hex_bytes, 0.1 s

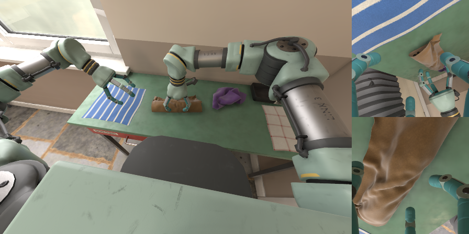R 7 458 375, 0 100 0, 0 0 -100, 96, tips 0 -85 146, 36 21 147, -36 21 147. L -225 399 399, 64 76 -11, 16 0 99, 103, tips 0 60 147, 51 -30 147, -51 -30 147. Base. Head 10 56. Camera 1247, 0 83 56, 100 0 0

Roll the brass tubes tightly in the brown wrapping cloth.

8037FF83B800800800546800800800800800800800800800800800800800800800463800800800800800800800800800800800800800800
